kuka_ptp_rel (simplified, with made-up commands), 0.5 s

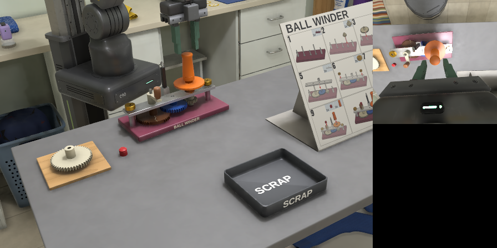R joints 5 23 90 0 67 14, 490 -99 190, 0 0 -100, 31 95 0, 42. Torso joints 487. Camera 1176 -895 543, -58 65 -48, 77 63 -7

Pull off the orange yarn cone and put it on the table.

PTP_REL {A1 -0.03, A2 2.83, A3 2.83, A4 0.01, A5 -5.66, A6 0.02}
